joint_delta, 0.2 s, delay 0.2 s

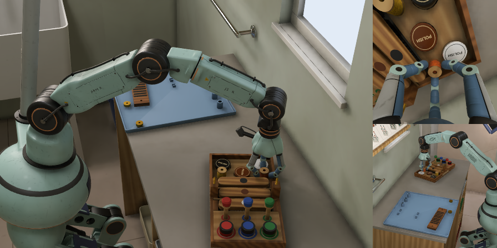R joints 29 42 59 6 69 -42, 540 -303 46, -1 1 -100, 98 20 -1, 32, tips 0 -24 146, 21 12 146, -20 12 146. Torso joints 164. Base. Camera -55 -1416 1189, 24 75 -61, 95 -30 0

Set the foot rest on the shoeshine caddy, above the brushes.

R489443541497514518501t500500500i500500500m500500500 B500500500
